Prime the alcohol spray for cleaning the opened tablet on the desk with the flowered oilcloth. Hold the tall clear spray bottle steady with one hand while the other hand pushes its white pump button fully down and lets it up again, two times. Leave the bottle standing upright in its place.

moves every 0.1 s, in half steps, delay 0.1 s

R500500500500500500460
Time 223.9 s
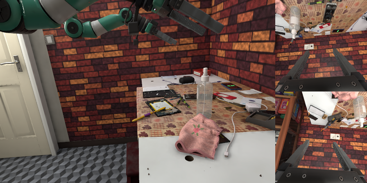C517 R541499348584554500499500600080e430479347 L541506447584554500500500600080e428480447

R498502514500496500460 L496506494500502500500
R496506536500492500460 L490514484499504502500
R492512569501484498460 L478528467501506503500
R488516600500476496460 L467540453500510504500
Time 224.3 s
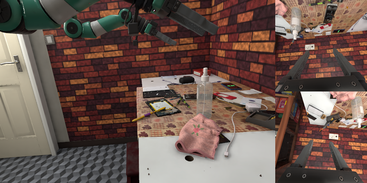C517 R541500353584554504495500600040e429480348 L539508445584555499501500600080e427480446

R480520621500470496460 L457550442500512504500
R474520629500466496500 L453554440500514504500
R467522630502466496500 L451554441500514504500
R460522627502466496500 L447552444501514507500
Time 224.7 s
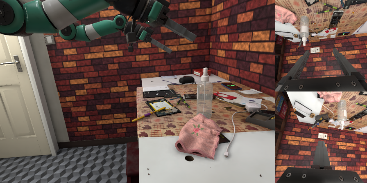C517 R537503374584551520477500597000e426481351 L531517435582557493509500600080e420482445

R454520624503468495500 L446550446501514507500
R449520622503468495500 L445550447500516504500
R444520617504468497500 L442550450500516504500
R442520612504468497500 L442548455500514504500
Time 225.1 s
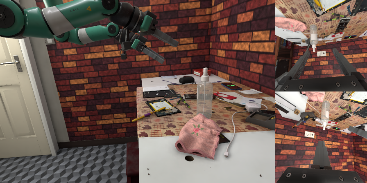C517 R528507396580549536459500591000e422482353 L522526426579559486517500598080e413483445

R447516592504474497500 L449538463500512504500
R458512569502480496500 L462528473500510504500
R474506541501488498500 L475518484
R486502520
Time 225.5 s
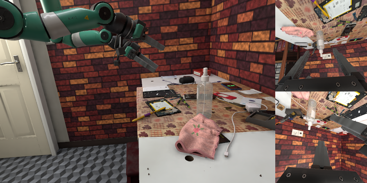C517 R520509409575547546448500585000e419482354 L514531420577561482523500597080e408484446

R495502506
hold
hold
hold
B505499500
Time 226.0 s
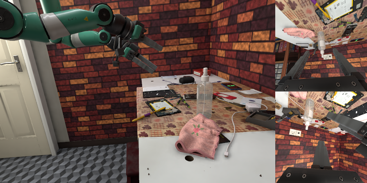C517 R520509410575547547447500585000e419482354 L514532420577562481524500597080e408484446

B517496500
B532492500
B545489500
B552487500
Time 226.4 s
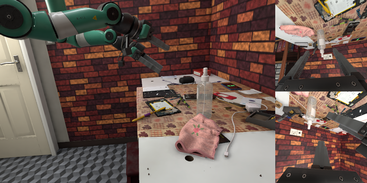C517 R531510407575547547447500585000e431482351 L525532417577562481524500597080e420484443

B553487500
B547488500
B535491500
B519495500
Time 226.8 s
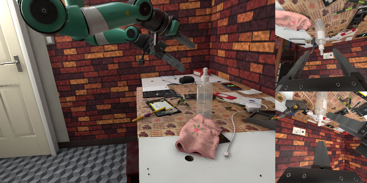C517 R552509402575547547447500585000e451482346 L546531412577561481524500597080e440484438

hold
hold
hold
hold
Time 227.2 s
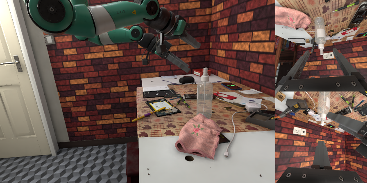C517 R553509402575547547447500585000e452482346 L547532412576562481524500597080e441484438

hold
hold
R500504500 L500504500
R500518500e500518500 L500518500e500518500
R500536500e500536500 L500536500e500536500
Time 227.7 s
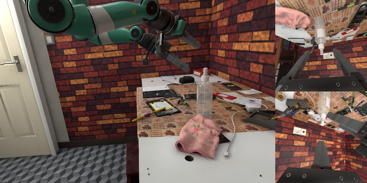C517 R553510402575547547447500585000e452482346 L547532412577562481524500597080e441484438

R500552500e500550500 L500552500e500550500
R500556500e500552500 L500556500e500552500
R500550500e500552500 L500550500e500552500
R500536500e500544500 L500536500e500544500
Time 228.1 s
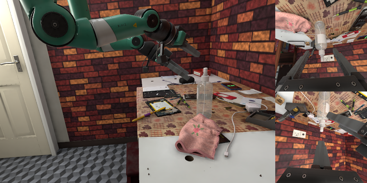C517 R553520402575547547447500585000e452491346 L547542412577562481524500597080e441493438

R500518500
hold
hold
R512504508 L518518495
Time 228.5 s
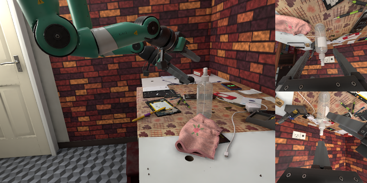C517 R553522402575547547447500585000e452495346 L547544412577562481524500597080e441496438

R524506514 L540534490
R540508523 L568554483
R547512527 L580564481
R544520528 L581566479
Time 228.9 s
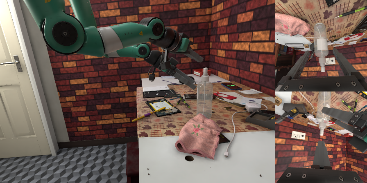C517 R558523405575547547447500585000e458493349 L556552409577561481524500597080e453495435

R537524524 L573560482
R524522516 L553544486
R514518509 L535528492500500500474
L518516495
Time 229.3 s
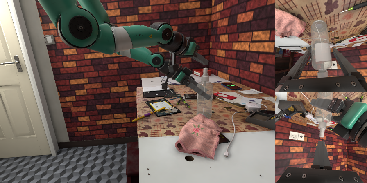C517 R564527409575547547447500585000e463491352 L567560407577561481524500597080e470488430

R500506500
hold
L500502500
hold
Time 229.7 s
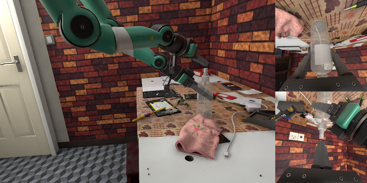C517 R564528409575547547447500585000e463491352 L568561406577561481524500597059e473487430

L500502500499500502491
hold
hold
hold
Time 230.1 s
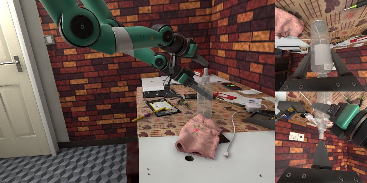C517 R564528409575547547447500585000e463491352 L568561407577561481524500597059e473487430

R502506501
R504512500
R503520499
R501526498
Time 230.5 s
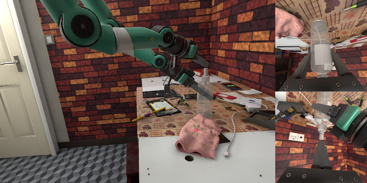C517 R564529409575547547447500585000e464490352 L568561407577561481524500597059e473487430

R496528498
R495532497
R493528497
hold
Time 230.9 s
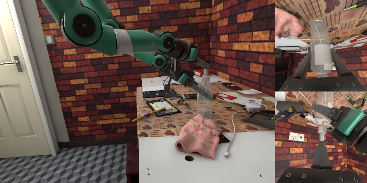C517 R565531409576544547447500585000e464490352 L568561407576562481524500597059e473487430

R490528498
hold
hold
R490514498
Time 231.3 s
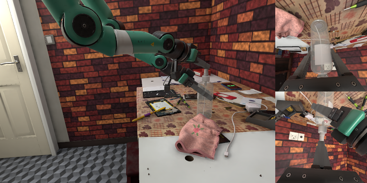C517 R565531409576544548447500585000e464490352 L568561407576562481524500597059e473487430

R492502498
R494492499
R498486499
R498490499
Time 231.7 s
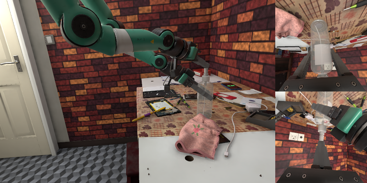C517 R564530409575546547447500585000e464490352 L568561407577561481524500597059e473487430

R500494500
R498510499
R498522499
R496530498
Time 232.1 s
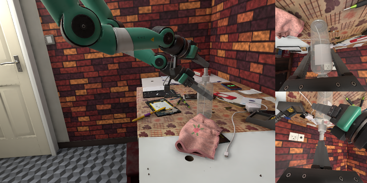C517 R564530409575546547447500585000e464490352 L568561407577561481524500597059e473487430

R495534497
R493530497
hold
R491528496
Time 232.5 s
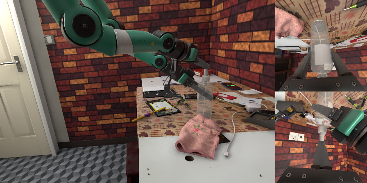C517 R565531409576544547447500585000e464490352 L568561407577562481524500597059e473487430

hold
hold
R490512498
R492496498
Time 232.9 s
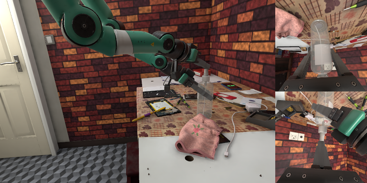C517 R565531409576544547447500585000e464490352 L569561407576562481524500597059e473487430

R494484499
R497474501
R493468497
R484468488 L498502499500500500521
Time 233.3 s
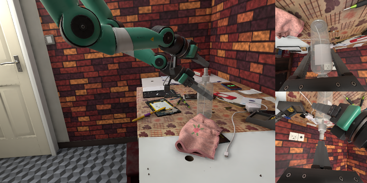C517 R564527408575547547447500585000e464491352 L568561407577561481524500597059e473487430

R462472469
R443474453500498500540
R428480442500498500540
R424484437500500500540 L497500501
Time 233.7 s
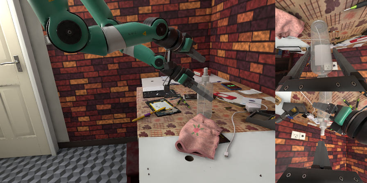C517 R555522401574547547446500584008e454494346 L568561406577561481524500597080e473487430

R425490438500500500540 L485496504
R432494443500500500540 L464492510
R445496456501500498540 L432484517
R463498471501500498529 L407474524
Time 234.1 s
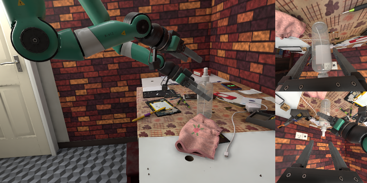C517 R543521391574547547446500584065e441496340 L563560408577562481524500597080e464491432

R481500484 L389468529
L384466529
R499500497 L389468529
L399472525
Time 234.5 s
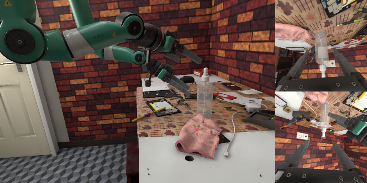C517 R541521389575547547446500584080e438496339 L543554413576562481524500597080e440496438

L422480520
L447486514
L472492507
hold
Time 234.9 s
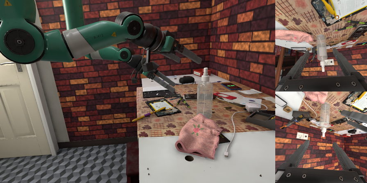C517 R541520389575547547446500584080e438496339 L532551415577561481524500597080e428496441

hold
hold
hold
hold
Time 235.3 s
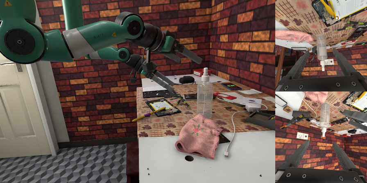C517 R541520389575547547446500584080e438496339 L532551415577561481524500597080e428495441

hold
hold
hold
hold
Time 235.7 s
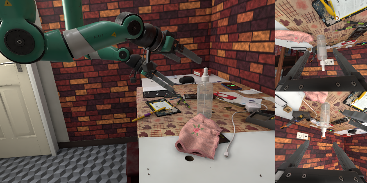C517 R541520389575547547446500584080e438496339 L532551415577561481524500597080e428495441

done
